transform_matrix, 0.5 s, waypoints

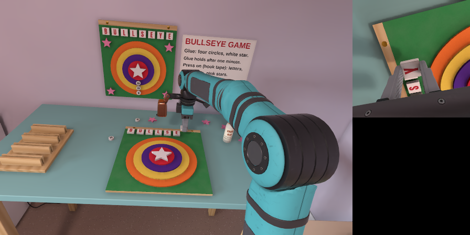R 658 317 66, -1 1 -100, -96 -27 1, 31. Camera -145 188 600, 84 18 -52, 25 -96 8
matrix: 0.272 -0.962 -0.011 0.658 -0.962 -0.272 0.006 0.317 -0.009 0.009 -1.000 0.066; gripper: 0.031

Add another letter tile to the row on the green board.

matrix: 0.273 -0.962 -0.004 0.671 -0.962 -0.273 0.002 0.311 -0.003 0.003 -1.000 0.025; gripper: 0.021
